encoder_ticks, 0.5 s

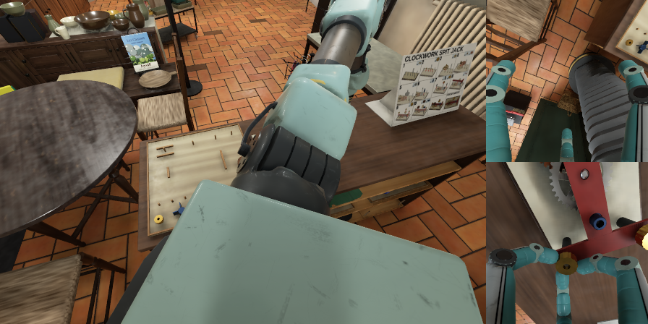R joints 23 108 -127 72 11 42 153, -89 -746 80, 0 0 -100, -21 -98 0, 23, tips 0 -21 133, 6 18 130, -18 3 131. L joints 112 20 -94 91 -107 115 -57, 487 56 375, 0 0 -100, 0 -100 0, 142, tips 0 82 147, 71 -41 147, -71 -41 147. Torso joints 387. Base. Head -71 53. Camera 47 -74 653, 19 -57 -80, -95 -33 0
2308,3273,601,2868,2177,2528,3783,23,0,-21,133,6,18,130,-18,3,131,3325,2272,983,3078,829,3355,1398,142,0,82,147,71,-41,147,-71,-41,147,387,0,0,2048,1240,2651

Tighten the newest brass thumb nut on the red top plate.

2308,3272,602,2868,2175,2529,3783,38,0,-28,132,20,17,132,-25,14,132,3325,2272,984,3080,829,3355,1400,142,0,82,147,71,-41,147,-71,-41,147,387,0,0,2048,1241,2651
